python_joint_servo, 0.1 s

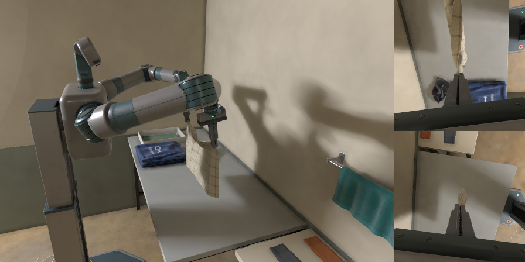R joints 119 39 -116 112 -79 73 -23, 591 -197 402, 14 0 -99, -99 -1 -14, 3. L joints 103 41 -93 112 93 -89 -18, 587 187 403, 14 0 -99, -99 -1 -14, 2. Torso joints 836. Base. Camera 100 -1212 900, 34 87 -36, 93 -36 2
right.servo_j([2.076, 0.674, -2.017, 1.952, -1.385, 1.276, -0.397])
right.gripper.move(0.003)
left.servo_j([1.792, 0.712, -1.616, 1.962, 1.622, -1.557, -0.311])
left.gripper.move(0.002)
torso.move(0.836)
base.move(0.000, 0.000, 0.000)

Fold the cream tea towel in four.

right.servo_j([2.078, 0.675, -2.017, 1.954, -1.385, 1.276, -0.395])
right.gripper.move(0.001)
left.servo_j([1.792, 0.713, -1.616, 1.964, 1.622, -1.557, -0.309])
left.gripper.move(0.000)
